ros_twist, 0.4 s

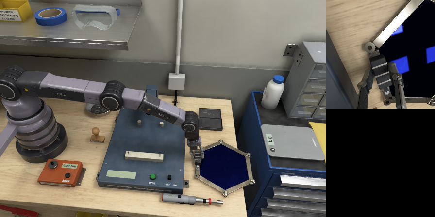R 672 -17 34, 23 0 -97, 97 1 23, 26. Camera 594 -647 887, -7 72 -69, 100 10 0

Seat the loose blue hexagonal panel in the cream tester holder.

twist: {linear: {x: 0.001, y: -0.003, z: 0.130}, angular: {x: -0.01, y: 0.00, z: 0.05}}
gripper: {position: 0.000}
